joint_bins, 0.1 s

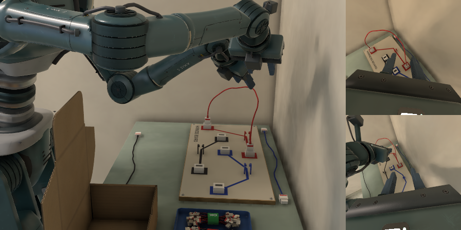R joints 83 28 -82 77 -71 48 -34, 591 8 1112, 22 74 -64, 96 -29 -1, 39. L joints 34 -11 -14 88 132 101 38, 569 217 1030, 41 62 -67, 70 -68 -20, 39. Torso joints 487. Base. Camera 472 -1040 1335, -8 95 -31, 100 9 0

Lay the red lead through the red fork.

125 125 125 128 124 122 130 91 135 127 137 119 127 129 143 90 128 128 128 128
